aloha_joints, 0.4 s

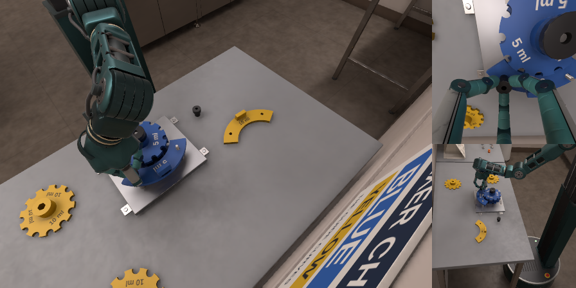R joints 18 34 61 -40 -103 -82, 506 -207 97, 1 0 -100, 53 85 0, 18, tips 0 -17 151, 15 9 151, -16 9 151. Torso joints 825. Base. Camera 811 -195 575, -42 32 -85, 65 76 -3
[0.307, 0.597, 1.073, -0.694, -1.803, -1.434, 0.12, 0.000, -0.017, 0.151, 0.015, 0.009, 0.151, -0.016, 0.009, 0.151, 0.825, 0.000, 0.000, 0.000]

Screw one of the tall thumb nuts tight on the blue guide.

[0.304, 0.556, 1.152, -0.706, -1.722, -1.602, 0.16, 0.000, -0.020, 0.150, 0.018, 0.010, 0.150, -0.018, 0.011, 0.151, 0.825, 0.000, 0.000, 0.000]
